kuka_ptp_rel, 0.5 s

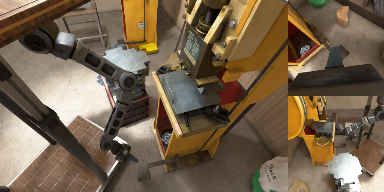R joints 52 52 141 90 10 -72 55, 241 -437 379, 15 -72 -68, -98 -19 -1, 0. Torso joints 167. Camera 30 -631 1373, 53 32 -79, 51 -86 -1

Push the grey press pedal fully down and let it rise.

PTP_REL {A1 -0.05, A2 0.04, A3 -0.06, A4 0.11, A5 -0.03, A6 -0.04, A7 0.10}
GRIP(0.4)
SET_torso({t1 -45.2})
